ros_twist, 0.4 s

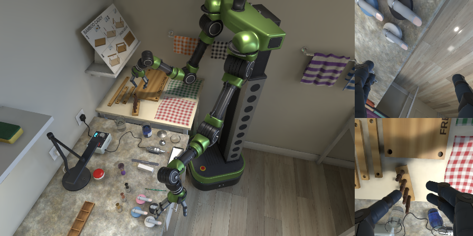R 568 -185 177, 0 0 -100, -95 33 0, 41, tips 0 -29 145, 12 28 147, -12 28 147. L 532 686 73, 33 34 -88, -94 6 -33, 126, tips 0 75 145, 12 -74 147, -12 -74 147. Base. Camera 603 1122 1219, -15 -67 -73, -98 22 0

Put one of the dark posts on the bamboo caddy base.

right_twist: {linear: {x: 0.050, y: -0.023, z: -0.064}, angular: {x: 0.00, y: 0.00, z: 0.00}}
right_gripper: {position: 0.032}
right_thumb: {thumb_x: 0.000, thumb_y: 0.013, thumb_z: -0.002}
right_index: {index_x: 0.000, index_y: -0.011, index_z: -0.002}
right_middle: {middle_x: 0.000, middle_y: -0.011, middle_z: -0.002}
left_twist: {linear: {x: 0.000, y: 0.000, z: 0.000}, angular: {x: 0.00, y: 0.00, z: 0.00}}
left_gripper: {position: 0.126}
left_thumb: {thumb_x: 0.000, thumb_y: 0.000, thumb_z: 0.000}
left_index: {index_x: 0.000, index_y: 0.000, index_z: 0.000}
left_middle: {middle_x: 0.000, middle_y: 0.000, middle_z: 0.000}
cmd_vel: {linear: {x: 0.000, y: 0.000}, angular: {z: 0.000}}
